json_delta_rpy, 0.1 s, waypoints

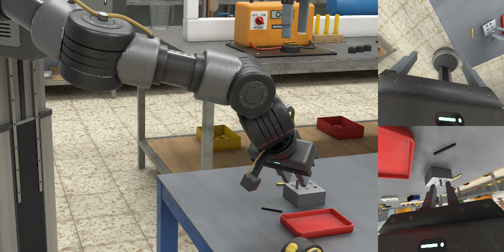R 654 -58 57, 8 70 -71, -99 12 0, 24. L 551 218 299, 0 0 -100, 0 -100 0, 110. Camera 930 -1075 467, -42 86 -29, 89 45 2

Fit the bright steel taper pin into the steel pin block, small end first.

{"right": {"position": {"x": -4.3, "y": -11.9, "z": 44.8}, "rotation": {"roll": -0.3, "pitch": -0.6, "yaw": 0.2}}, "left": {"position": {"x": -0.6, "y": 0.1, "z": 0.3}}}
